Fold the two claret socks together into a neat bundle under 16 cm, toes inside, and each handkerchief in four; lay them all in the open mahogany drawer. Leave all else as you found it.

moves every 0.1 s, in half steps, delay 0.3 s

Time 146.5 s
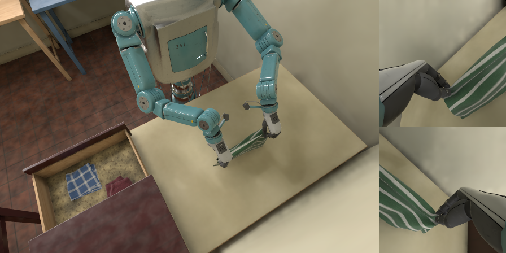C562 R527713322500600501547501412000t514536625i521550625m504551625e453681378 L579713349500600500452500588000t515464625i522452625m505454625e585667442

R476546547478500488500 L473546545480500489500
R468550560472500485500 L466552559475500486500
R465546568472500485500 L463548567472502485500
R461542574472500485500 L458544573472502485500e503548576
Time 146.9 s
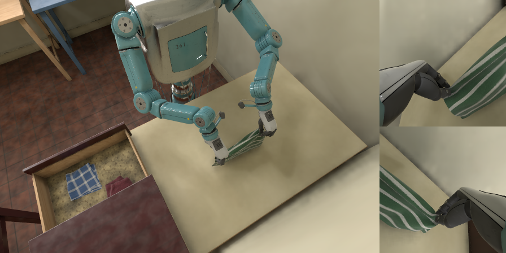C562 R524720327505599490547489412000t514536625i521549625m504551625e445690384 L575720355506599490452511587000t515464625i522452625m505454625e587675451

R458538578474498485500 L457538576472500485500e498542574
R456536578478498488500e423532570 L456534578476500488500e492540570
R458534578478500489500e434524570 L456532578480500489500e486536566
R459534575481502490500e440518574 L457534576482500488500e484532561
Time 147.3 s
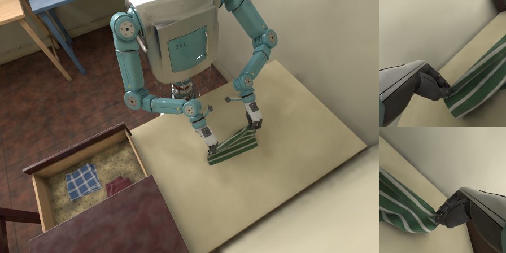C562 R515729344518593468545464418000t514536625i521549625m504551625e428701399 L566730372517593468456536582000t515464625i522452625m505454625e588685467

R457536576484500492500e444512575 L459534575483500490500
R457538574486500493500e448506573 L459536575485500491500
R460538572487500495500e454500568 L460538572489500494500
R463538567490500496500e461496559 L463538567491500495500
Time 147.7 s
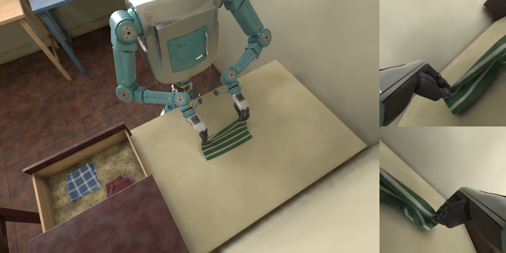C562 R508736358523587457542451423000t514536625i521549625m504551625e414705414 L559736386523587457459549577000t515464625i522452625m505454625e585692481

R467536561492500497500e468496550 L468534560492500497500
R475526545495500498500e478496535 L475526545495500498500
R483516528e487496521 L483518528497500497500
R492508512497500499500 L493510514
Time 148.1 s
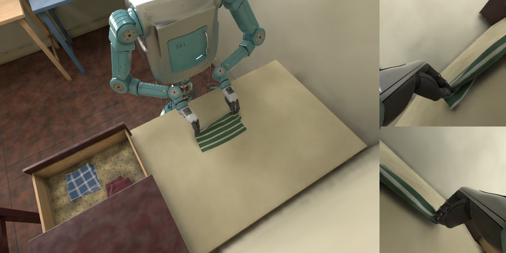C562 R500743373527583451540444427000t514536625i521549625m504550625e406705427 L551743400526583451460556573000t515464625i522452625m505454625e581696490

hold
hold
hold
hold
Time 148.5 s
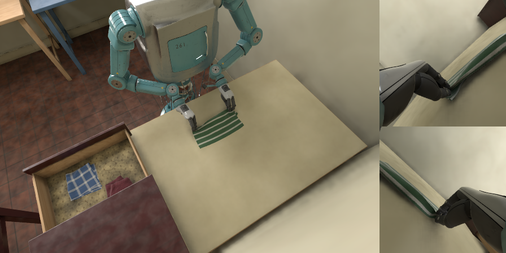C562 R498745377528582449539442428000t514536625i521549625m504551625e404704430 L549745404527582449461557572000t515464625i522452625m505454625e579697492

hold
hold
R499500498
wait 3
R502494495503502501500 L503494497503500501500
R504486490506502504500 L505484491505500502500
R508472484511500506500 L510472483510500504500
R512458478514500507500 L514460475514498507500
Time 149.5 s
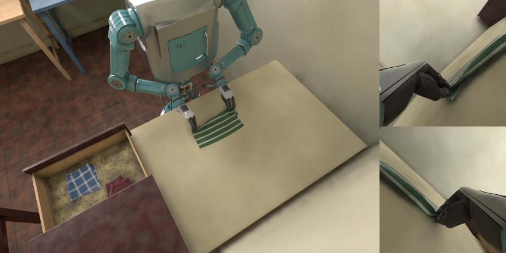C562 R498745376527582449539442428000t514536625i521549625m504550625e404704430 L549745404527582450461557572000t515464625i522452625m505454625e579697492

R518444469519500510500 L517444467520498511500
R523434460524500512500e534504441 L521432461522500512500
R526428457525500514500e549502428 L525428455525502514500
R525428455526500515500e562500425 L526428453525500514500
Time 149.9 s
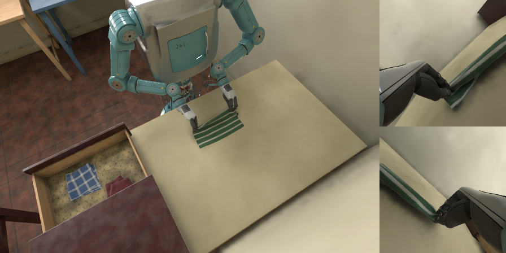C562 R500737372522588458542453422000t514536625i521549625m504550625e407705425 L551737400523588459457547577000t515464625i522452625m505454625e583695489

R528432452525500514500e572494427 L527432450525500514500
R532438446524500512500 L529438445522500512500
R534448441522500511500 L533448439520500511500e516462433
R536458436519500510500 L536458434517500510500e510462433
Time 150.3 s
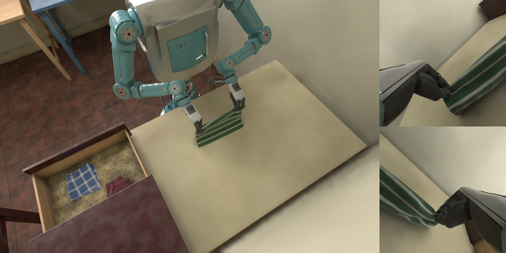C562 R504724364514595473545470416000t514537625i521550625m504551625e419705409 L556724391515595474454530584000t515464625i522452625m505454625e589688477

R540466428516500508500 L540466430516500508500
R540472423514500507500 L541472425515500509500
R542482422511500506500 L542480422512500508500
R543488424509500505500e544446439 L542486422509500505500
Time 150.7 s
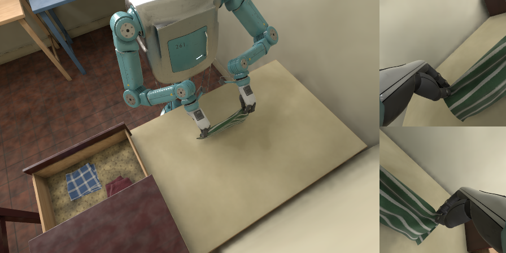C562 R512713351506599488547487413000t514537625i521550625m504551625e435699395 L563713378507599488453514587000t515464625i522452625m505454625e590681463

R542494427508500503500e535440436 L542494427506500504500
R537498427505500502500e531440444 L540500430506500504500
R533502437505500502500e532452463 L534504441
R525504451e530464479 L528504452503500501500
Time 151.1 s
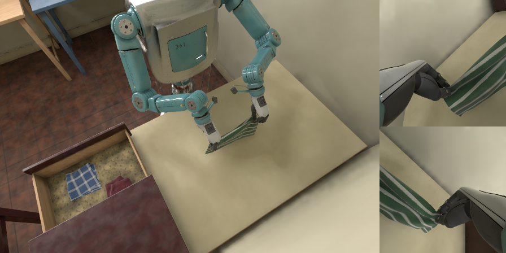C562 R520710335502600497547496412000t514537625i521550625m504551626e446688382 L571709362502600497452504588000t515464625i522452625m505454625e588674451

R519506466 L519504466
R511504478500500500500 L511502480
R504502490 L505502491
L503500497
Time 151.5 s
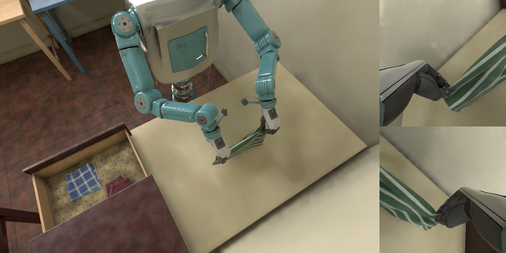C562 R527710323500600501547501412000t514537625i521550625m504551626e453680377 L578710351500600500452500588000t515464625i522452625m505454625e583670443

hold
hold
hold
hold
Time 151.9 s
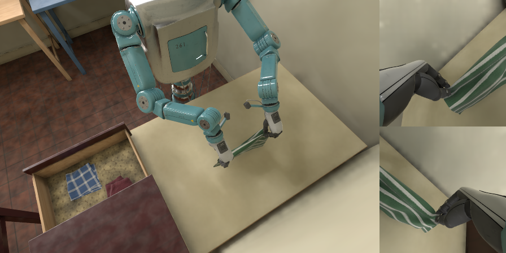C562 R528710321500600501547501412000t514537625i521550625m504551626e454679376 L579710349500600500452500588000t515464625i522452625m505454625e583669442

hold
hold
hold
hold
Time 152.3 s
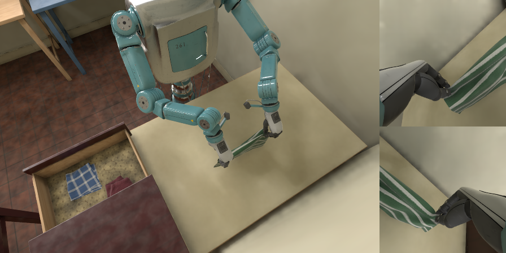C562 R528710321500600501547501412000t514537625i521550625m504551626e454679376 L579710349500600500452500588000t515464625i522452625m505454625e583669442

hold
hold
R494500511 L494500511
R488500524 L486500525
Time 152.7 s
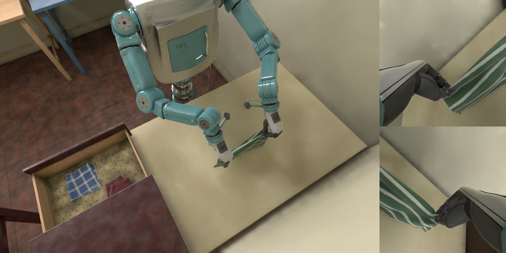C562 R528710321500600501547501412000t514537625i521550625m504551626e454679376 L579710349500600500452500588000t515464625i522452625m505454625e583669442

R477498544 L477498544
R467498561 L466496559
R460498572500500500500 L460496572e524518544
R458498578 L457498576503500501500e523516545
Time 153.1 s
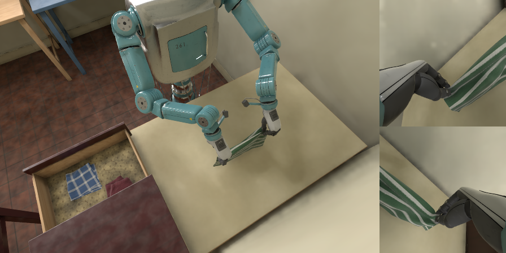C562 R525710326500600500547500412000t514537625i521550625m504551626e450682378 L576710354500600500452500588000t515464625i522452625m505454625e585672446

R456498578 L456498578e517518543
R456498578 L456498578e514518540
R457498580 L456498578e511516539
R459498579 L456498578e508516536
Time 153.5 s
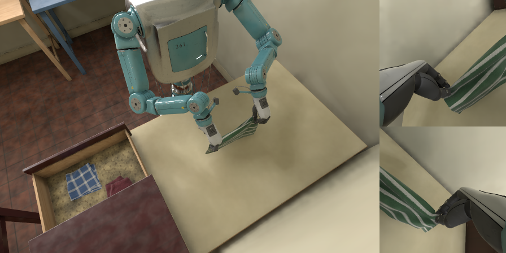C562 R515709344500600500547500412000t514537625i521550625m504551626e440690383 L566709372500600500452500588000t515464625i522452625m505454625e590676455

R459498579 L454498579e505516535
R456498578 L456498578e502516532
R456498578 L456496576e501514528
R456500578500500500500 L456498576e497516525
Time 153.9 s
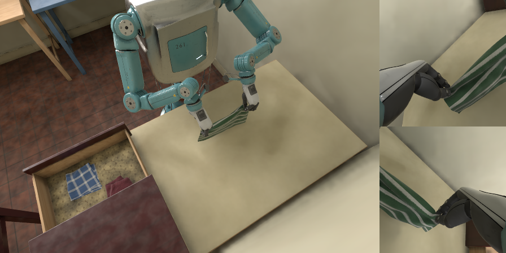C562 R506709361500600500547500412000t514537625i521550625m504551626e432696389 L557709389500600500452500588000t515464625i522452625m505454625e592680464

R458504578 L456504578e495518524
R460510577 L459510575e491520525
R466524566503500503500 L465524564503500501500e490520528
R474538547 L474538547505500502500
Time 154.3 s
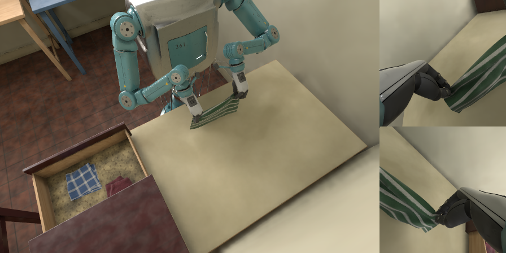C562 R498709376501600499547499412000t514537625i521550625m504551626e424700396 L549709403500600500452500588000t515464625i522452625m505454625e591683470

R492552516506500504500 L490552517508500503500
R507560486511500506500 L505560487510500504500
R522558459514500507500 L522558459511500506500
R532550441511500506500e521492476 L534550441512500508500
